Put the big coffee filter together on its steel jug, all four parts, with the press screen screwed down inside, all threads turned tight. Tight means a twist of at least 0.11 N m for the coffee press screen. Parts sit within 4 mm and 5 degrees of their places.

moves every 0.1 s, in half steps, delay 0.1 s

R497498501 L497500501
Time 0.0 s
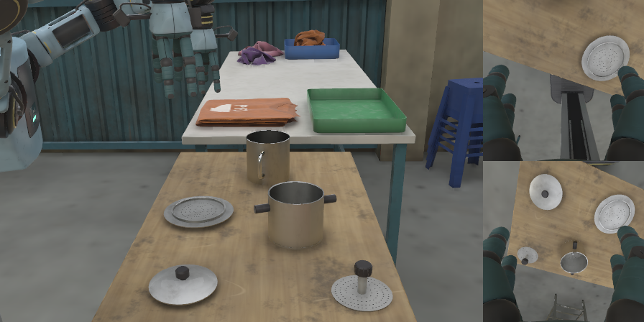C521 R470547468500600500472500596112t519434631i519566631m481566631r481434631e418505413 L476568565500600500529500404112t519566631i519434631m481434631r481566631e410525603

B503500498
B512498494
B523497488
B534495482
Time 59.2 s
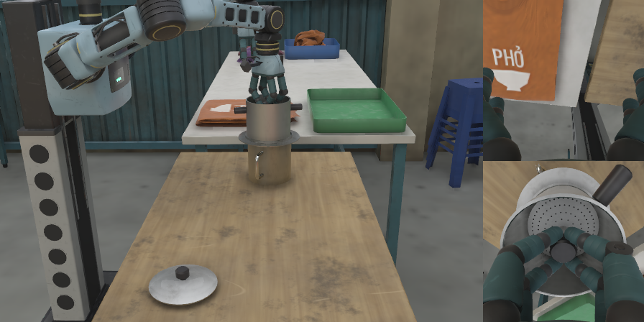C521 R517587581500600500449500586001t519492630i519509630m481509630r481491630e456523534 L506573663502600502504502400112t519579623i519421624m481422624r481578624e451530715

R497504498502650501500m500497499
R497504498500650500500i500498499r500503499
R497504498500626500500i500497499m500496499r500504499
R497504498500582500500t500503499i500496498m500495498r500505498
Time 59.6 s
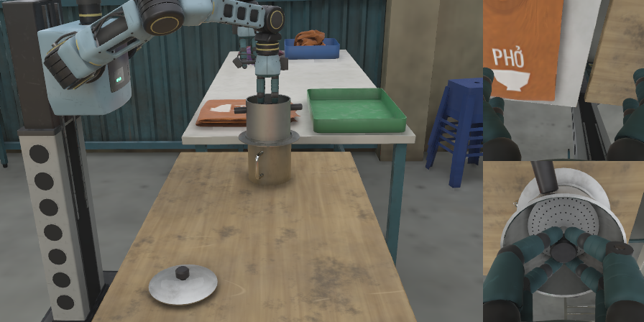C521 R517587581500600500527500596001t519492630i519509630m481509630r481492630e455520536 L506573663502600502504502400112t519579623i519421624m481422624r481578624e451530715

Rt500504499i500495498m500494498
hold
hold
hold
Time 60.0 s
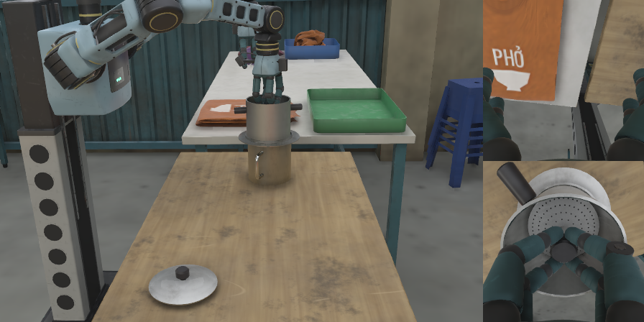C521 R517587581500600500543500590001t519492630i519509629m481509630r481492630e455519536 L506573663502600502504502400112t519579623i519421624m481422624r481578624e451530715

R497500498t499502499i500497499m500496498r500504499
R497498498t499499499i500499499m500499499r500501499
Rt499494501i500505501m500504501r500495501
R498496499t499490501i500508501m500508501r500491501
Rt500490501i500508501m500509501r500490501
R498498499500492500500i500508501m500508501r500491501
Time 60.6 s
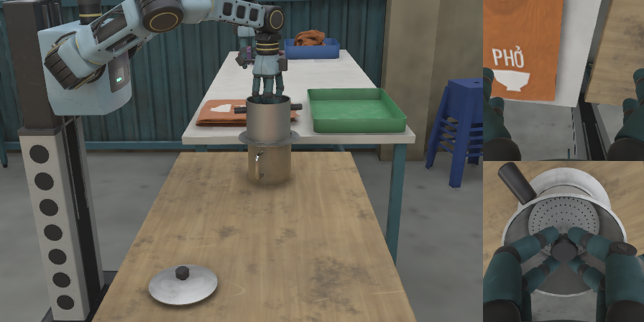C521 R517587580500600500543500590015t518484631i519515630m481515631r481485631e455519536 L506573663502600502504502400112t519579623i519421624m481422624r481578624e451530715

R497498498500456500500t500498500i500504501m500504500r500496500e503506502
R497500498500412500500i500501500m500501500r500499500
R497498498500380500500
R498500499500364500500i500499500m500499500
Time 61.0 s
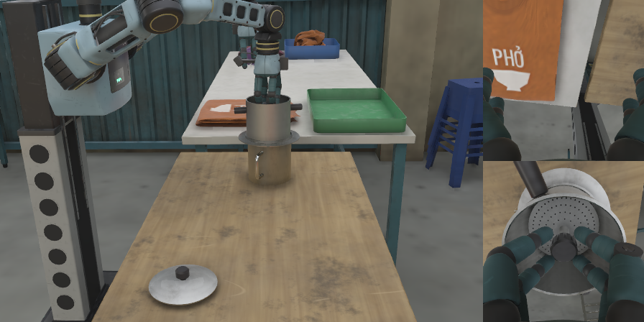C521 R517587580500600500517500599021t519482631i519519631m481519631r481481631e455519536 L506573663502600502504502400112t519579623i519421624m481422624r481578624e451530715

R498500499500360500500
R498500499500358500500
R498500499501356498500
R498498499501356498500e507518493
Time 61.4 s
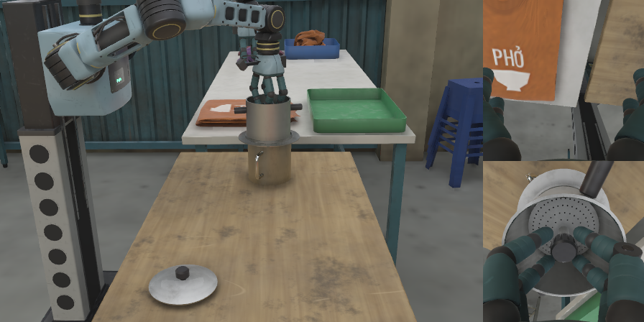C521 R517587580500600500443500582020t519482631i519518631m481518631r481481631e456523534 L506573663502600502504502400112t519579623i519421624m481422624r481578624e451530715

R496500500501356498500
R496498500500358500500
R497500498500358500500
R498500499500358500500
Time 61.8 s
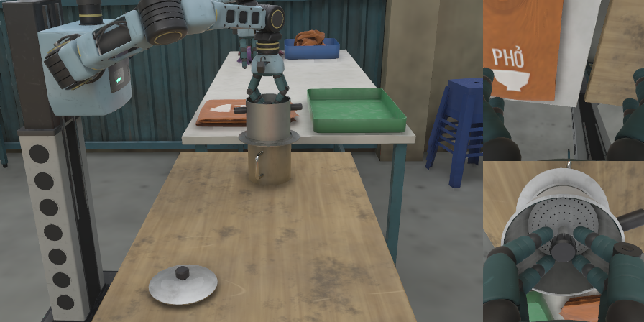C521 R517587580499600500400499506020t519482631i519518631m481518631r481482631e457527532 L506573663502600502504502400112t519579623i519421624m481422624r481578624e451530715

R498500499501356498500
R498498499501356498500
R498498499501356498500e506514499
R497498498500356500500
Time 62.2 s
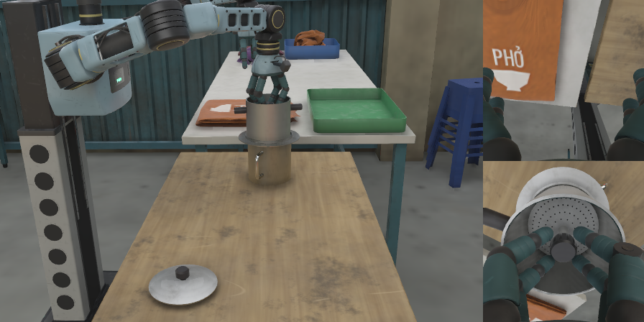C521 R517587580500600501426500433020t519482631i519518631m481518631r481482631e458530531 L506573663502600502504502400112t519579623i519421624m481422624r481578624e451530715

R497500498500358500500
R498500499501358498500
R498500499501358498500
R498498499501356498500
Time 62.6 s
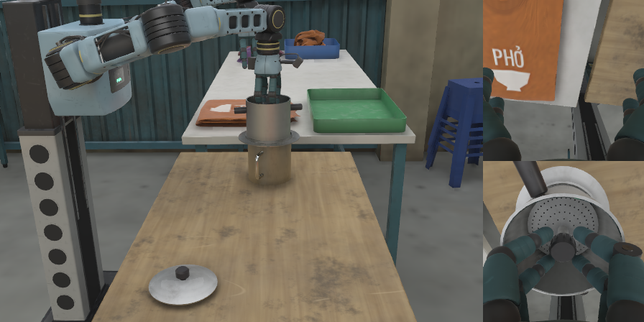C521 R517587580499600500486500401020t519482631i519518631m481518631r481482631e459531530 L506573663502600502504502400112t519579623i519421624m481422624r481578624e451530715

R497500498500356500500e504512500
R496498500500356500500
R496500500500356500500
R497500501501356498500
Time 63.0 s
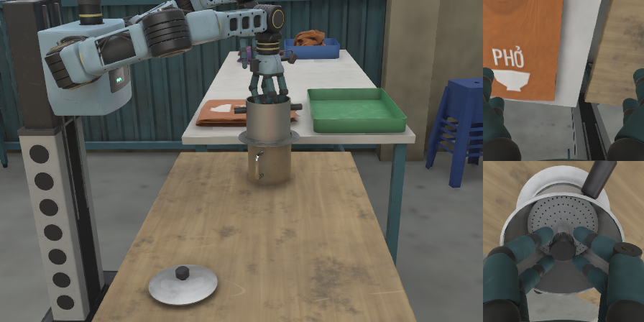C521 R517587580499600500569500428020t519482631i519518631m481518631r481482631e459534529 L506573663502600502504502400112t519579623i519421624m481422624r481578624e451530715

R498500499501358498500
R498498499500358500500
R498500499500358500500
R498498499500364500500e502506504
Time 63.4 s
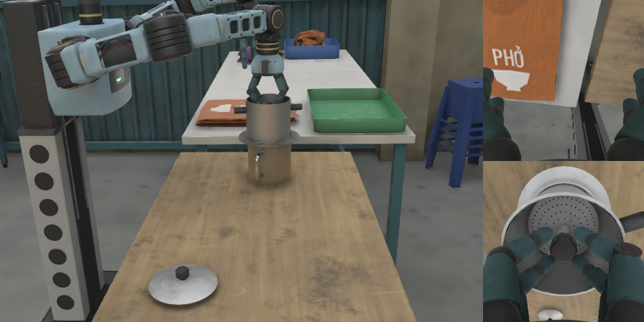C521 R517587580500600500600500498020t519482631i519518631m481518631r481482631e460536529 L506573663502600502504502400112t519579623i519421624m481422624r481578624e451530715

R498500499500400500500
hold
hold
hold
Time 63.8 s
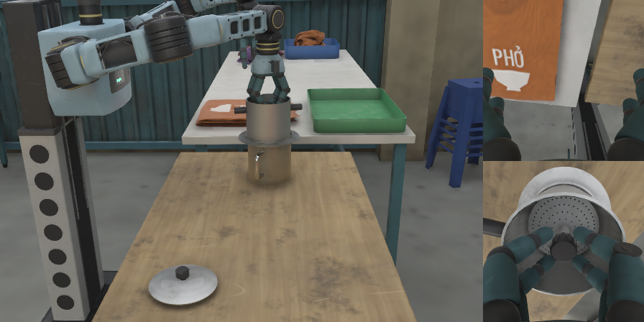C521 R517587580500600500592500540020t519482631i519518631m481518631r481482631e460536529 L506573663502600502504502400112t519579623i519421624m481422624r481578624e451530715

R497498498500498500500
hold
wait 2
Rt500505500i500495500m500495500r500504500
hold
